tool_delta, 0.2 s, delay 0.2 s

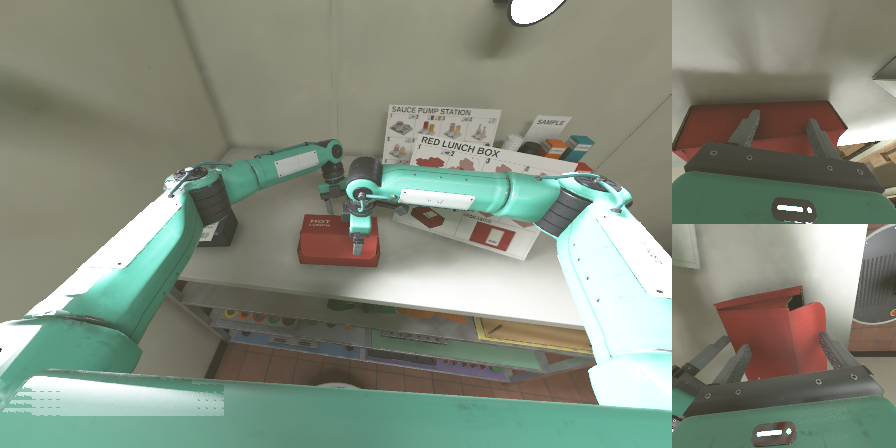R 59 480 402, 0 99 14, -6 14 -99, 101. L 26 539 534, 24 89 -38, 96 -28 -7, 70. Base. Head 3 47. Camera 599, 0 74 67, 100 0 0

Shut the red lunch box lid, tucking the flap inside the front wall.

R500475502508500500499 L499499500500500501500
